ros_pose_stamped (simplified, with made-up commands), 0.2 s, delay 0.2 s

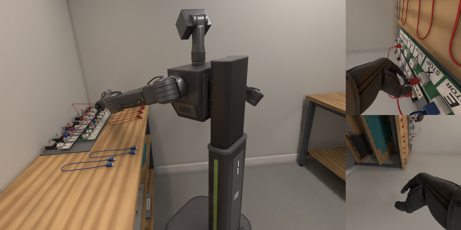R 360 -529 137, 48 -53 -70, 77 63 5, 13, tips 13 21 104, 13 57 105, 5 37 62, -8 34 55, -18 33 50. L 771 176 73, 42 58 -70, -80 60 0, 12, tips 13 -22 105, 13 -57 106, 5 -36 62, -8 -34 55, -18 -33 50. Base. Camera -495 798 526, 63 -69 -36, -75 -65 -6
right_pose: {position: {x: 0.3601, y: -0.5291, z: 0.1375}, orientation: {x: 0.402, y: 0.829, z: -0.147, w: 0.360}}
right_gripper: {position: 0.0134}
right_thumb: {thumb_x: 0.0126, thumb_y: 0.0211, thumb_z: 0.1045}
right_index: {index_x: 0.0131, index_y: 0.0574, index_z: 0.1053}
right_middle: {middle_x: 0.0053, middle_y: 0.0367, middle_z: 0.0621}
right_ring: {ring_x: -0.0080, ring_y: 0.0338, ring_z: 0.0552}
right_little: {little_x: -0.0180, little_y: 0.0330, little_z: 0.0500}
left_pose: {position: {x: 0.7713, y: 0.1756, z: 0.0733}, orientation: {x: -0.413, y: 0.824, z: 0.176, w: 0.346}}
left_gripper: {position: 0.0123}
left_thumb: {thumb_x: 0.0127, thumb_y: -0.0218, thumb_z: 0.1048}
left_index: {index_x: 0.0131, index_y: -0.0572, index_z: 0.1057}
left_middle: {middle_x: 0.0053, middle_y: -0.0362, middle_z: 0.0621}
left_ring: {ring_x: -0.0079, ring_y: -0.0339, ring_z: 0.0548}
left_little: {little_x: -0.0180, little_y: -0.0330, little_z: 0.0497}
base: {forward: 0.0000, left: 0.0000, turn_left: 0.000}

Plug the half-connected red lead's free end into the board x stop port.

right_pose: {position: {x: 0.3601, y: -0.5289, z: 0.1374}, orientation: {x: 0.401, y: 0.829, z: -0.147, w: 0.360}}
right_gripper: {position: 0.0133}
right_thumb: {thumb_x: 0.0131, thumb_y: 0.0205, thumb_z: 0.1045}
right_index: {index_x: 0.0131, index_y: 0.0573, index_z: 0.1053}
right_middle: {middle_x: 0.0053, middle_y: 0.0370, middle_z: 0.0622}
right_ring: {ring_x: -0.0081, ring_y: 0.0338, ring_z: 0.0553}
right_little: {little_x: -0.0176, little_y: 0.0333, little_z: 0.0494}
left_pose: {position: {x: 0.7750, y: 0.1809, z: 0.0704}, orientation: {x: -0.413, y: 0.824, z: 0.176, w: 0.346}}
left_gripper: {position: 0.0000}
left_thumb: {thumb_x: 0.0128, thumb_y: -0.0318, thumb_z: 0.1049}
left_index: {index_x: 0.0141, index_y: -0.0460, index_z: 0.1059}
left_middle: {middle_x: 0.0052, middle_y: -0.0362, middle_z: 0.0622}
left_ring: {ring_x: -0.0079, ring_y: -0.0339, ring_z: 0.0557}
left_little: {little_x: -0.0179, little_y: -0.0330, little_z: 0.0498}
base: {forward: 0.0000, left: 0.0001, turn_left: 0.001}
